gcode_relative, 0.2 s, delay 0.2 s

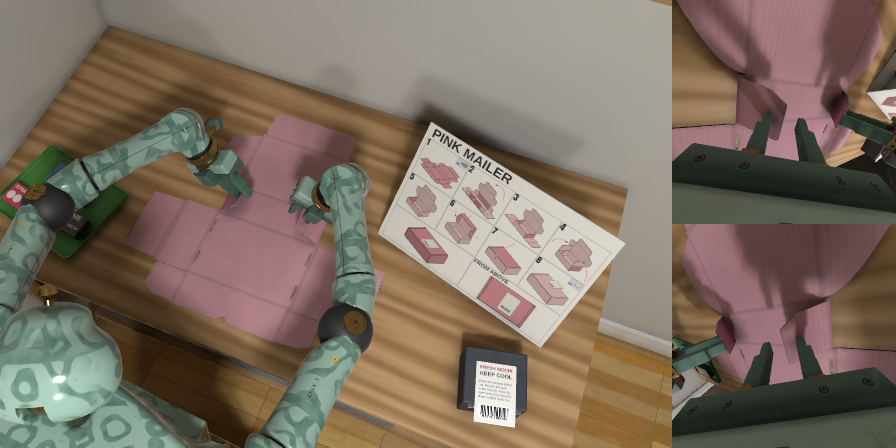R 651 -42 885, -4 47 -88, 4 -88 -47, 33. L 643 105 886, 2 -49 -87, 5 -87 49, 33. Base. Camera 107 -379 2100, 41 19 -89, 42 -91 0

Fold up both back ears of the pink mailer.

T1 G91 G1 X0.0 Y2.2 Z-13.9 A0.4 B0.3 C0.1 S32.8
T2 G91 G1 X1.0 Y-2.2 Z-14.1
